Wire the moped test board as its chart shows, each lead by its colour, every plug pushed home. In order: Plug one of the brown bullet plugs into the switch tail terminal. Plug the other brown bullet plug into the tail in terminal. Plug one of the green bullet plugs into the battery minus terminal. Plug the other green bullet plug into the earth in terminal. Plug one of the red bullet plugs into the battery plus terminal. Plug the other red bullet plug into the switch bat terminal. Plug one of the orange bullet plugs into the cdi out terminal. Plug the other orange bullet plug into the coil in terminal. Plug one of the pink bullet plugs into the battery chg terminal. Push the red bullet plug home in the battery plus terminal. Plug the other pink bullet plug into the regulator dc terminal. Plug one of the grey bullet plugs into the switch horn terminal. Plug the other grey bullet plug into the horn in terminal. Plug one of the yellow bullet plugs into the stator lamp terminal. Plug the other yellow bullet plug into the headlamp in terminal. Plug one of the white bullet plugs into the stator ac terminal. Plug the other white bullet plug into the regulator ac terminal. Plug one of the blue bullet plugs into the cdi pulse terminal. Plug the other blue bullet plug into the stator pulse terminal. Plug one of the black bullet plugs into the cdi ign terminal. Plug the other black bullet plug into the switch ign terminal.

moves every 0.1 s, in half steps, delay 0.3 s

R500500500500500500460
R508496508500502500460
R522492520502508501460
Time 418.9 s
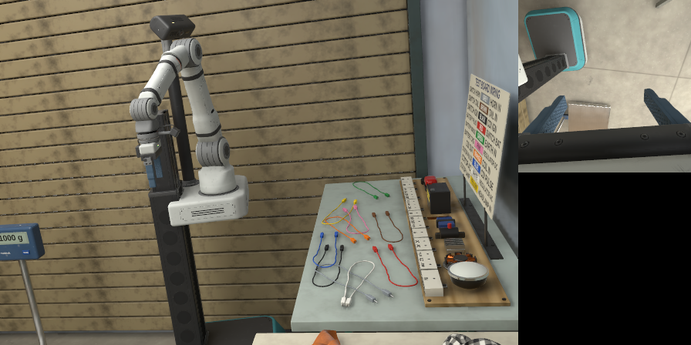C514 R402606669500600501501501400110e431510749

R544482544504518502460
R567474567504528500460
R584466583506536501460
R591464591508544501460
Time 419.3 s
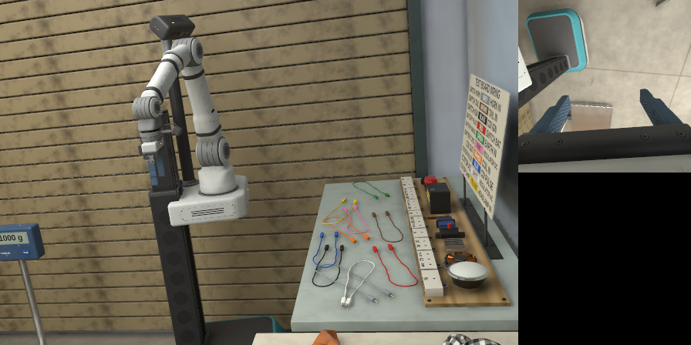C514 R405605672499600501497501400094e432509751

R592464589508548501460
R589466585509548500460
R592472569511552500467
R599480544513558501500
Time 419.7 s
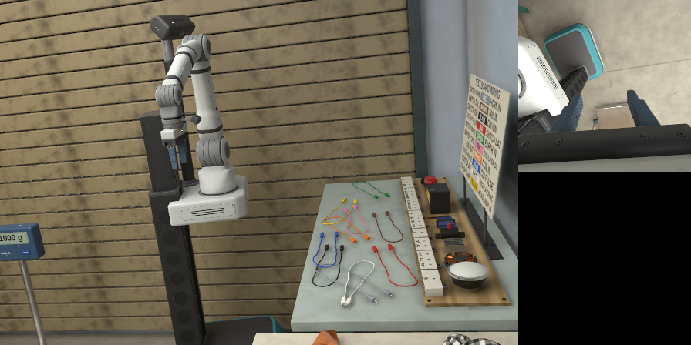C514 R420599686499600505474504404062e438507769

R611482527513564499500
R625482524513568499500
R633480530513568499500
R633480535513564501500
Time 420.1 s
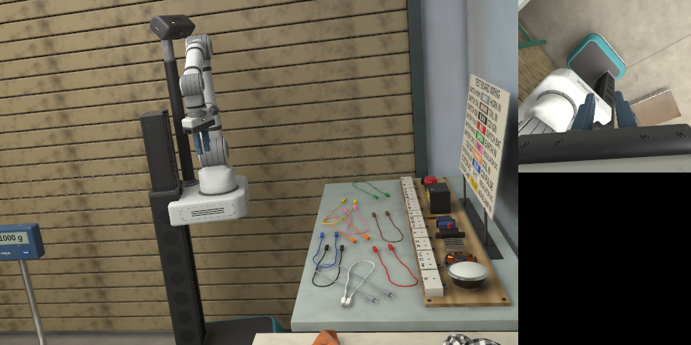C514 R441593701501599512435510424022e439507783

R631478540513560501500
R630476547512556499500
R627474554510554498500
R624474561509550500500
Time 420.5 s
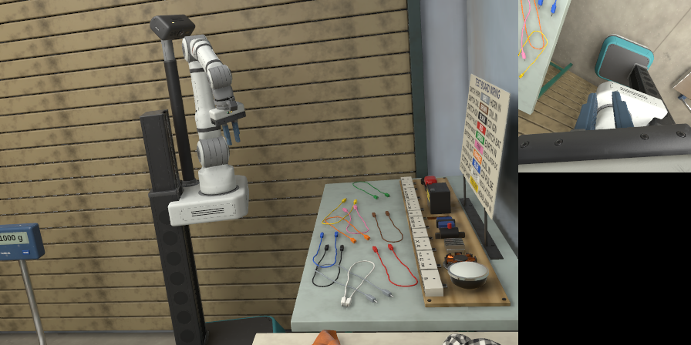C514 R468589708506598518408513463020e435507783

R619472568509548500500
R616472573510546498500
R609470579510544498500
R604468587509542500500
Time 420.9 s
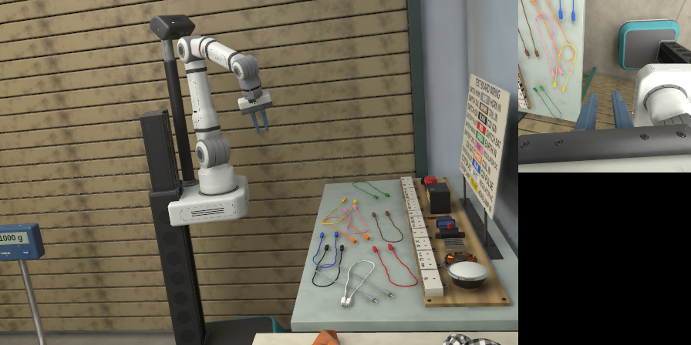C514 R494584720512597521401513500020e432507782

R597468593509542500500
R589466601509540500500
R580464605509540500500
R571464612509542500500
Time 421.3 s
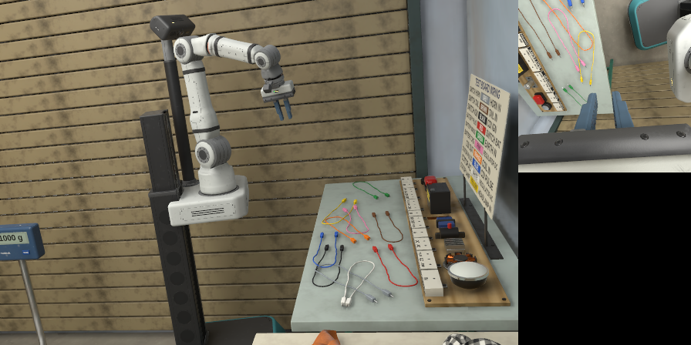C514 R515577737518596521406511531020e430507779

R562462617509542500500
R551460621509542500500
R536460621511544500500
R523460622511546500500
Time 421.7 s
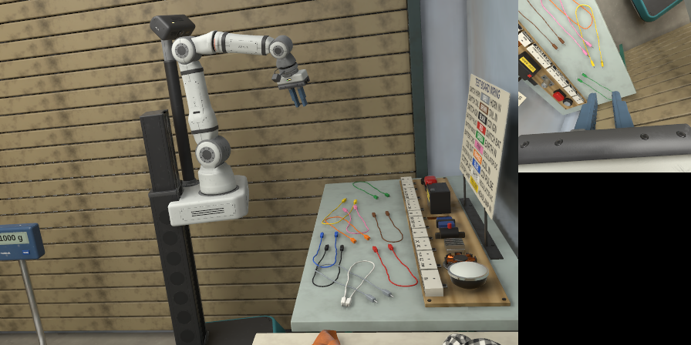C514 R531570759523595519419508558020e428507776

R508462611511544500500
R496468592509540500500
R493474565506530501500
R492482542504520500500
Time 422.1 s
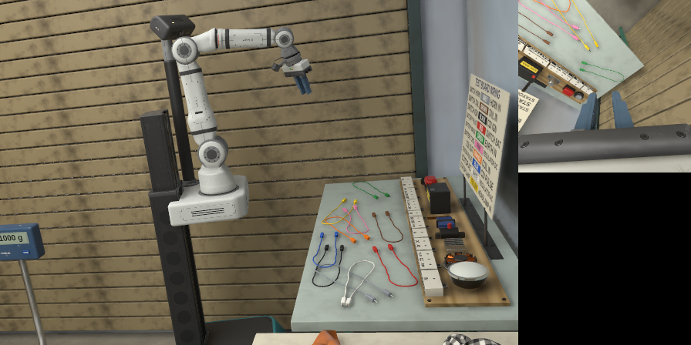C514 R537563781528595517438504578020e427507772

R497492523504510500500
hold
hold
hold
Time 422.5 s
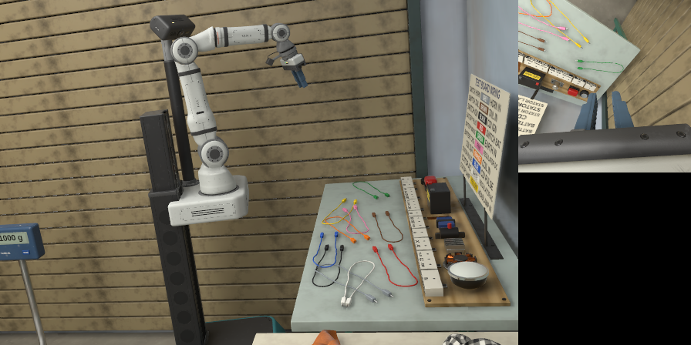C514 R536558797531594514458501591020e426507770

hold
B500500499
B499500494
B497500484
B496500470
B494500456
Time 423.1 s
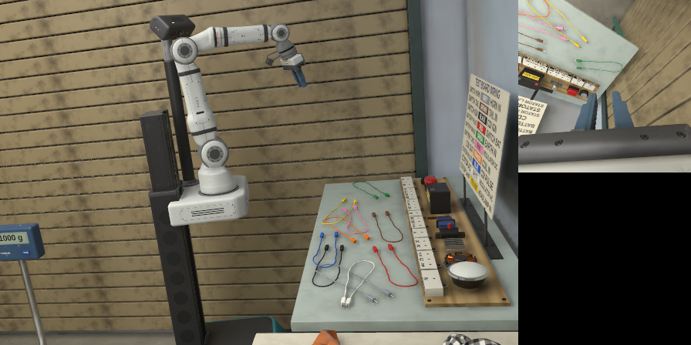C514 R536558797531594514459500591020e426507770

R501500498 B492500441
B490501428
R499498497 B489500417
R502500496500502500500 B488501406
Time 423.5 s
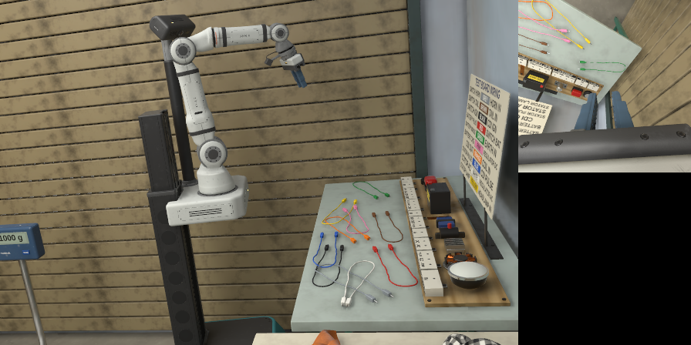C514 R535558792532594513462500593020e424507769

B487501397
B487501389
B487502384
B486503379
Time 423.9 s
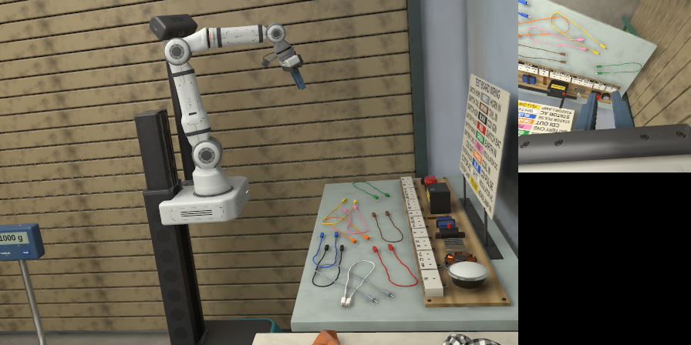C514 R533558775534594508478500597020e419507770

B486503378
R498500499 B487502381
B487504387
B487505393
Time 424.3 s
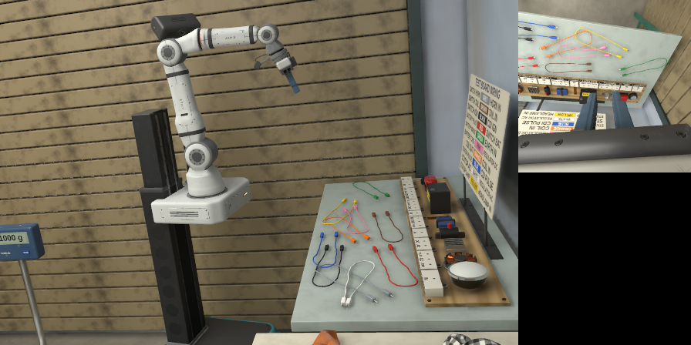C514 R525558751534594500500500600020e414507771

B491502402
R501500492 B493503413
R502502495 B491507429
B493505443
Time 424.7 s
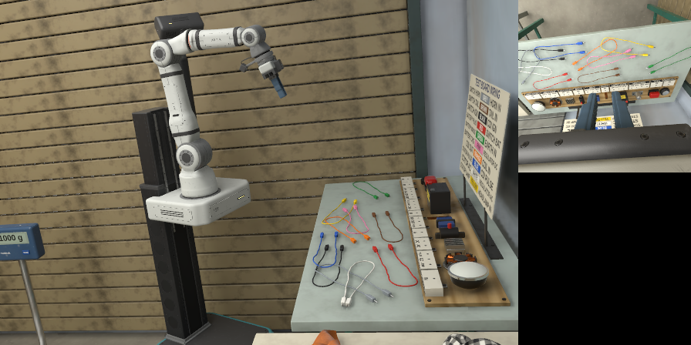C514 R511558729534594492524500597020e408507774

R501500503 B496503458
B497504470
R504500506 B499505482
B505504493
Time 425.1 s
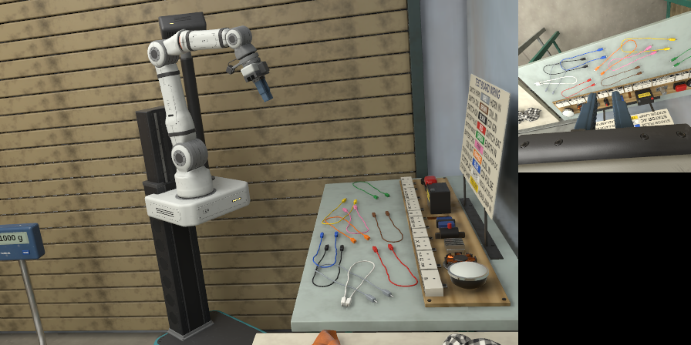C514 R498557714532594486541500591020e404507776

R500500496500498500500 B512504501
B520505509
B527504516
B535504520
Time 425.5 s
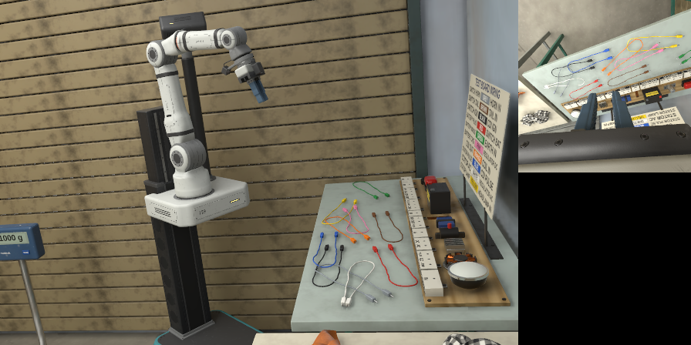C514 R495557710531594484545500589020e404507776

B542504524
R505502498 B547503528
B550503533
B554503538
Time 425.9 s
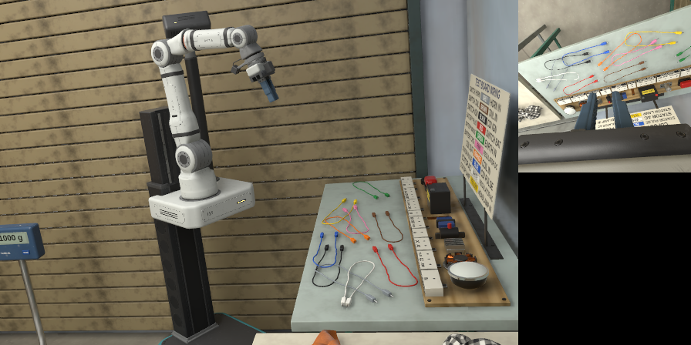C514 R506557707532594486539500592020e412507768

B555503540
B554503540
B551503540
B547504536
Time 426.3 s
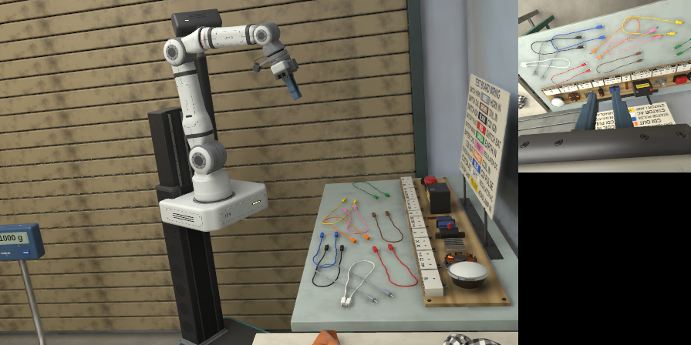C514 R527557701533594489530500595020e427507754

B542504530
B535504524
B528504516
R497500501 B520504509
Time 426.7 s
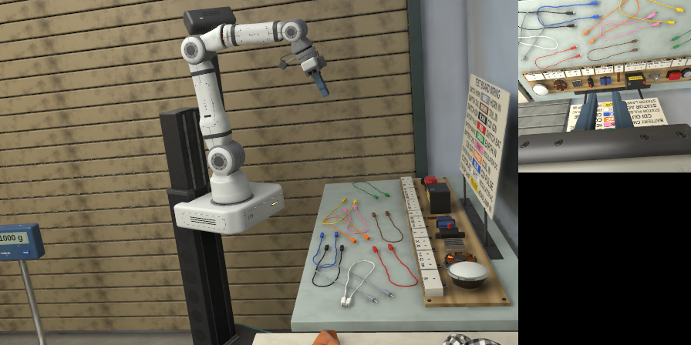C514 R550558699534594493519500598020e444507740

B512505502
hold
hold
hold
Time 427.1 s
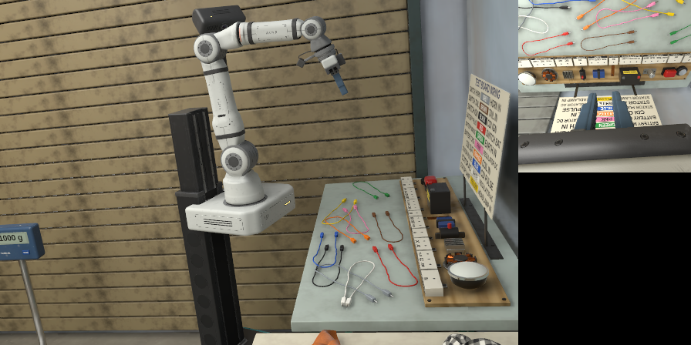C514 R563558699534594496512500599020e455507733

hold
R501500498
hold
hold
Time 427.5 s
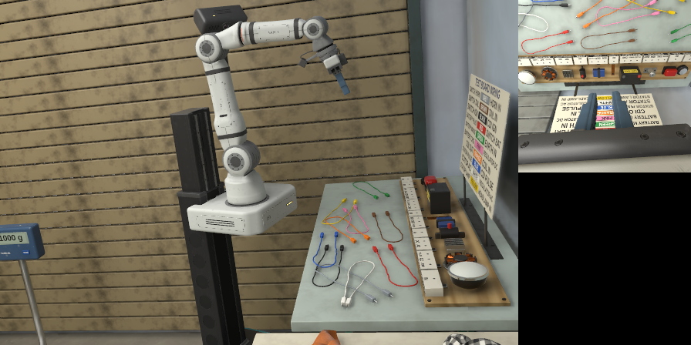C514 R564558698534594496512500599020e456507732

hold
B500500500
R500502500
R501512498e500510500
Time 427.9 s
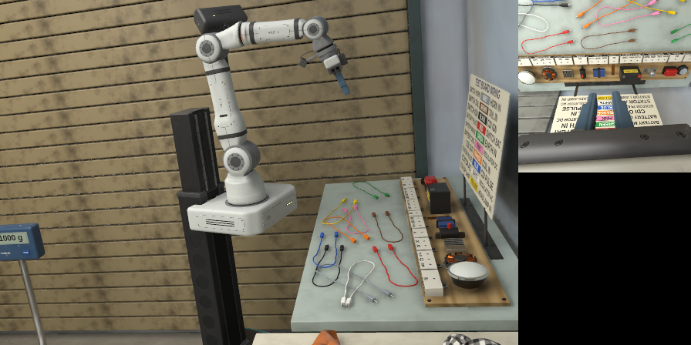C514 R564558698534594496512500599020e456507732

R500522500e500524500
R499530502e500534500
R500538500e500540500
R500548500e500542500
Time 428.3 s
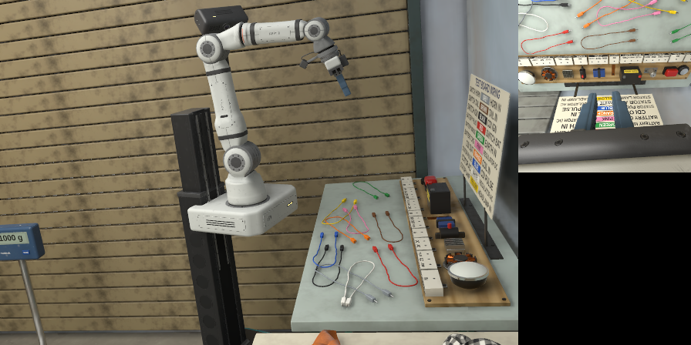C514 R564559698534594496512500599020e456508732

R500554500e500544500
R500552500e500544500
R500546500e500544500
R500542500e500544500
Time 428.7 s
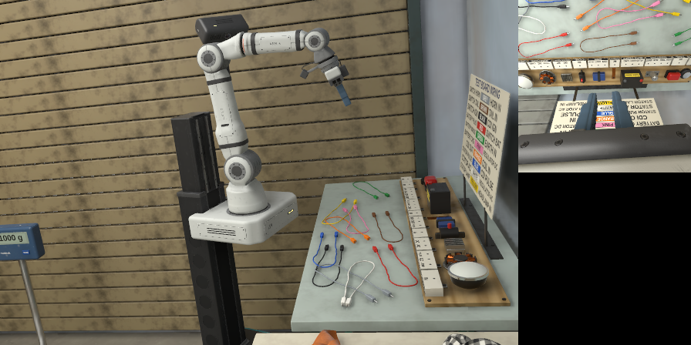C514 R564568698534594496512500599020e456516732

R500542500e500544500
R500542500e500544500
R500542500e500544500
R500544500e500544500
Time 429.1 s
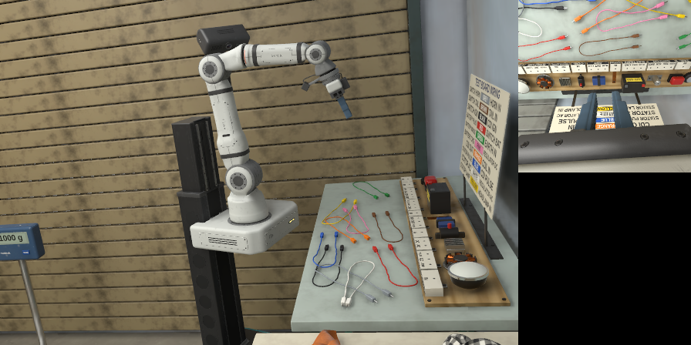C514 R564578698534594496512500599020e456525732

R500542500e500544500
R500542500e500544500
R498544499e500544500
R498544499e500544500
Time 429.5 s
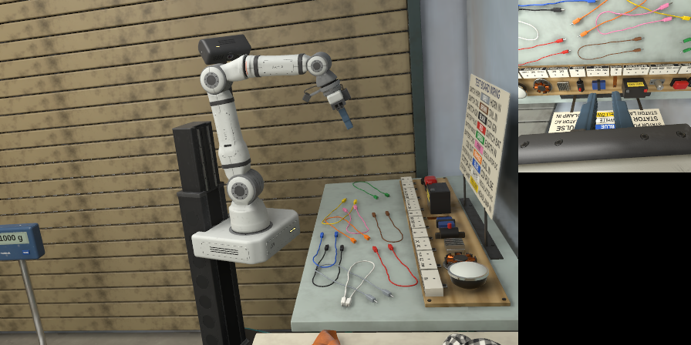C514 R564588698534594496512500599020e456534732

R500544500e500544500
R500542500e500544500
R500544500e500544500
R500542500e500544500
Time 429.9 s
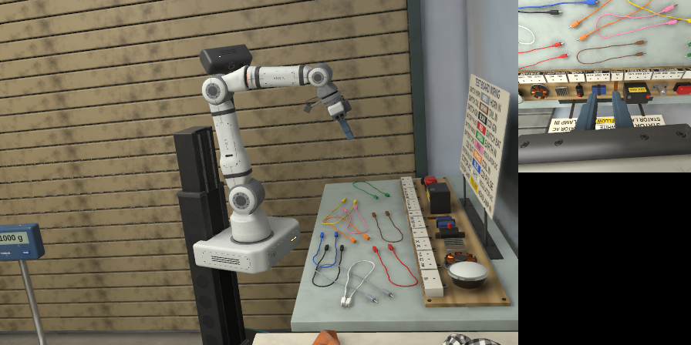C514 R564597698534594496512500599020e456544732

R500544500e500544500
R500542500e500544500
R500542500e500544500
R500538500e500544500
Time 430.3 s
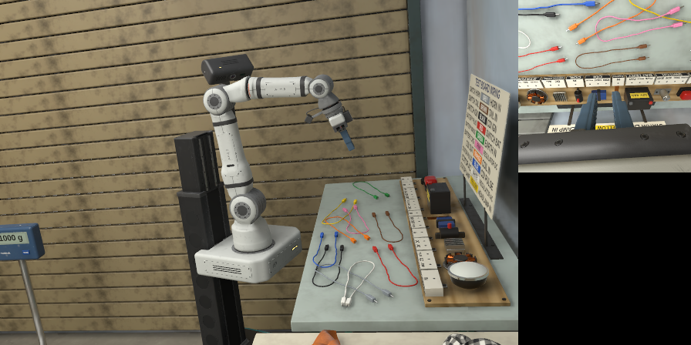C514 R564606698534594496512500599020e456553732

R500530500e500542500
R500518500e500528500
hold
R500502500
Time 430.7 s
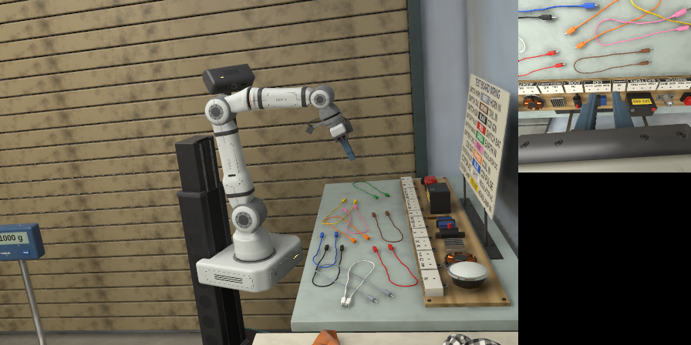C514 R564614698534594496512500599020e456562732

hold
hold
hold
R508510506501494498505
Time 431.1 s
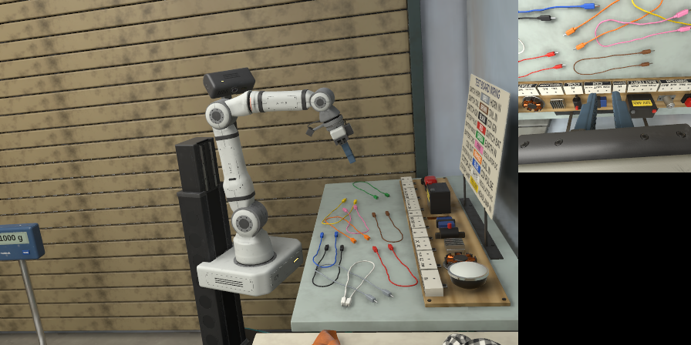C514 R564616698534594496512500599020e456566732

R519522511502484496500
R540540522505466493500
R555554533509448491500
R563560536509436489500
R559556535510432487500
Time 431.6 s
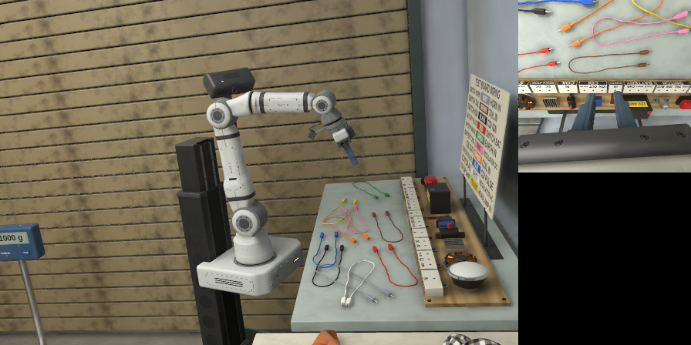C514 R566618699536593498507499600025e457565732

R553556534510432487500
R549556533510432487500
R544558528510430487500
R541560527510430487500
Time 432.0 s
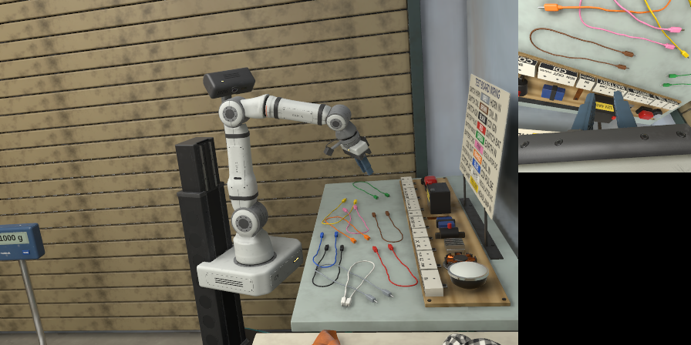C514 R579631707538590523459494591025e469565728

R536564527510432487500
R534568528510432487500
R531574524510432487500
R529580524510436487500
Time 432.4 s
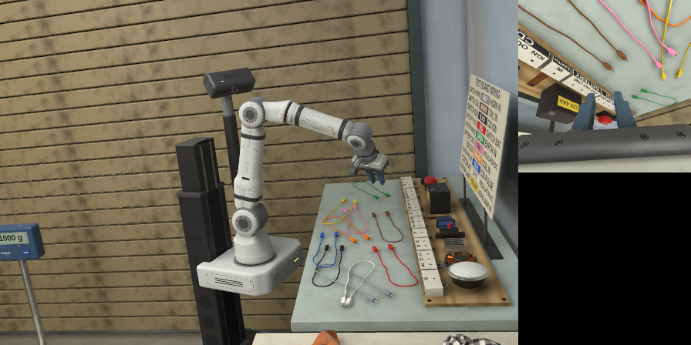C514 R588643714528584547420493560025e486566720

R522578520509448489500
R516570518508462492500
R510550511504478495500
R507532505
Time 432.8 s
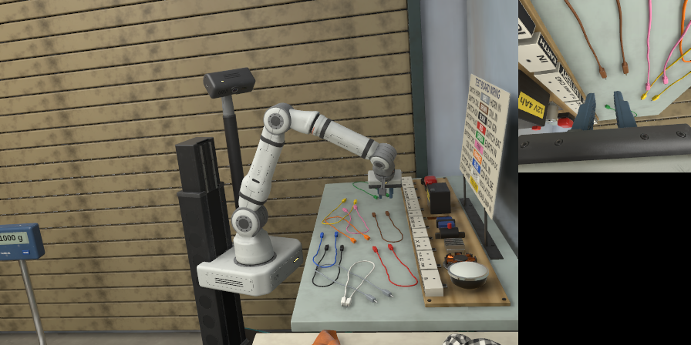C514 R594657718511579561402497522025e507573713

R501512503
hold
R500500500
hold
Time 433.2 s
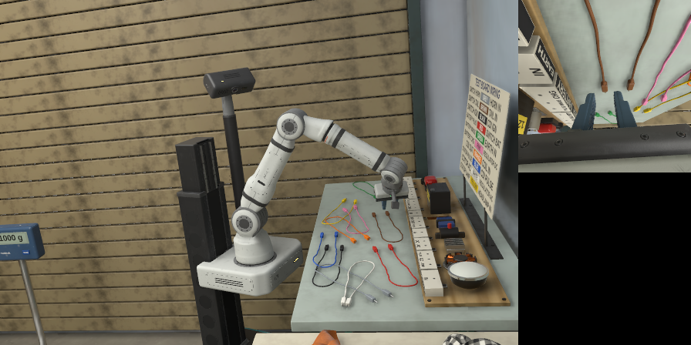C514 R596669721502576565400500503025e517579710

R500500500500500500495
R500502504
R500504509
R500506511
R500506511
